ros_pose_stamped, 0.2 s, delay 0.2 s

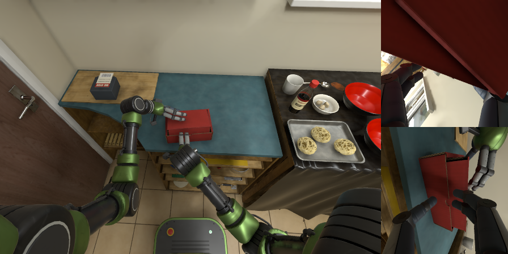R 476 27 83, 87 6 -49, 49 3 87, 29, tips 0 -23 146, 12 25 148, -12 21 146. L 620 50 89, 5 -90 -43, 77 31 -56, 82, tips 0 49 146, 12 -51 146, -12 -49 147. Base. Head 0 57. Camera 103 1 778, 54 0 -84, 0 -100 0
right_pose: {position: {x: 0.4757, y: 0.0275, z: 0.0832}, orientation: {x: 0.590, y: 0.630, z: 0.369, w: 0.345}}
right_gripper: {position: 0.0291}
right_thumb: {thumb_x: 0.0000, thumb_y: -0.0233, thumb_z: 0.1457}
right_index: {index_x: 0.0115, index_y: 0.0246, index_z: 0.1476}
right_middle: {middle_x: -0.0115, middle_y: 0.0212, middle_z: 0.1465}
left_pose: {position: {x: 0.6202, y: 0.0500, z: 0.0894}, orientation: {x: 0.349, y: 0.772, z: -0.471, w: 0.246}}
left_gripper: {position: 0.0818}
left_thumb: {thumb_x: 0.0000, thumb_y: 0.0490, thumb_z: 0.1456}
left_index: {index_x: 0.0115, index_y: -0.0506, index_z: 0.1464}
left_middle: {middle_x: -0.0115, middle_y: -0.0493, middle_z: 0.1466}
base: {forward: 0.0000, left: 0.0000, turn_left: 0.000}
head: {pan: -0.001, tilt: 1.000}

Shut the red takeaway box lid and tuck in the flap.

right_pose: {position: {x: 0.4385, y: 0.0250, z: 0.1049}, orientation: {x: 0.549, y: 0.586, z: 0.434, w: 0.408}}
right_gripper: {position: 0.0269}
right_thumb: {thumb_x: 0.0000, thumb_y: -0.0224, thumb_z: 0.1457}
right_index: {index_x: 0.0115, index_y: 0.0211, index_z: 0.1464}
right_middle: {middle_x: -0.0115, middle_y: 0.0212, middle_z: 0.1469}
left_pose: {position: {x: 0.6149, y: 0.0498, z: 0.0747}, orientation: {x: 0.419, y: 0.744, z: -0.395, w: 0.339}}
left_gripper: {position: 0.0647}
left_thumb: {thumb_x: 0.0000, thumb_y: 0.0380, thumb_z: 0.1446}
left_index: {index_x: 0.0115, index_y: -0.0417, index_z: 0.1463}
left_middle: {middle_x: -0.0115, middle_y: -0.0410, middle_z: 0.1466}
base: {forward: 0.0000, left: 0.0001, turn_left: 0.000}
